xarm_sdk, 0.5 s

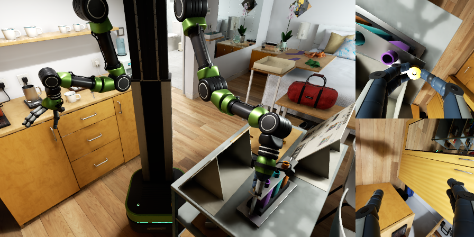R 302 -482 198, 45 -45 -77, 74 -29 61, 126, tips 0 -75 146, 12 74 147, -12 74 147. L 651 435 154, -2 1 -100, 90 -43 -2, 17, tips 0 18 144, 12 -16 145, -12 -15 145. Base. Camera 1130 156 744, -85 1 -53, 1 100 0
right.set_servo_cartesian([302.1, -481.6, 197.8, 141.7, 11.5, 59.3])
right.set_gripper_position(850)
right.move_thumb(0.0, -74.9, 145.6)
right.move_index(11.5, 73.7, 146.7)
right.move_middle(-11.5, 73.7, 146.7)
left.set_servo_cartesian([650.9, 435.2, 154.0, -178.8, 0.2, 64.2])
left.set_gripper_position(112)
left.move_thumb(0.0, 18.2, 143.8)
left.move_index(11.5, -16.1, 145.3)
left.move_middle(-11.5, -14.8, 145.1)
base.move(0.0, 0.0, 0.0)

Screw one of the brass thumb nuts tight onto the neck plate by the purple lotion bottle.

right.set_servo_cartesian([301.9, -481.6, 197.8, 141.7, 11.5, 59.3])
right.move_index(11.5, 73.6, 146.8)
right.move_middle(-11.5, 73.6, 146.8)
left.set_servo_cartesian([650.5, 433.6, 155.1, -180.2, 0.3, 0.0])
left.set_gripper_position(14)
left.move_thumb(0.0, 12.2, 141.8)
left.move_index(11.5, -11.7, 144.0)
left.move_middle(-11.5, -10.4, 143.8)
